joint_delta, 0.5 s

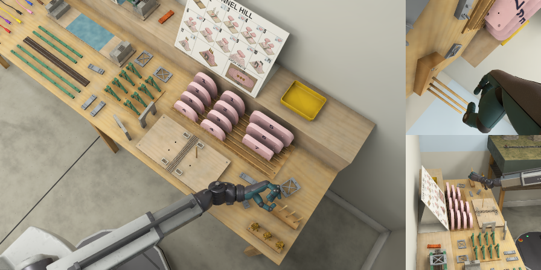R joints 17 70 143 -118 -38 33, 734 -362 111, 6 -100 0, 100 6 0, 6, tips 18 30 104, 18 66 105, 6 36 87, -8 31 78, -18 32 70. Torso joints 693. Base. Camera 381 -296 1386, 27 23 -93, 66 -76 0

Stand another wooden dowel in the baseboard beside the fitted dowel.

R511502505493510505496t500503499i500497500m500500500r500499499l500501501 B500500500
